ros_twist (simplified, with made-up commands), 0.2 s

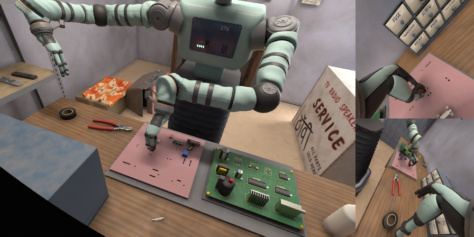R 399 -501 201, -1 0 -100, 51 86 0, 81, tips 13 -10 103, 18 89 104, 3 90 105. L 493 -85 63, 0 0 -100, -100 -1 0, 5, tips 13 -28 105, 13 -53 105, 5 -37 56. Camera 888 86 525, -76 -18 -62, -32 94 11

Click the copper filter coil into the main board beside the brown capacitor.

right_twist: {linear: {x: 0.000, y: 0.000, z: 0.000}, angular: {x: 0.00, y: 0.00, z: 0.00}}
right_gripper: {position: 0.081}
right_thumb: {thumb_x: 0.000, thumb_y: 0.000, thumb_z: 0.000}
right_index: {index_x: 0.000, index_y: 0.000, index_z: 0.000}
right_middle: {middle_x: 0.000, middle_y: 0.000, middle_z: 0.000}
left_twist: {linear: {x: -0.025, y: 0.109, z: 0.113}, angular: {x: 0.00, y: 0.00, z: -0.04}}
left_gripper: {position: 0.000}
left_thumb: {thumb_x: 0.000, thumb_y: 0.000, thumb_z: 0.000}
left_index: {index_x: 0.000, index_y: 0.000, index_z: 0.000}
left_middle: {middle_x: 0.000, middle_y: 0.000, middle_z: -0.007}
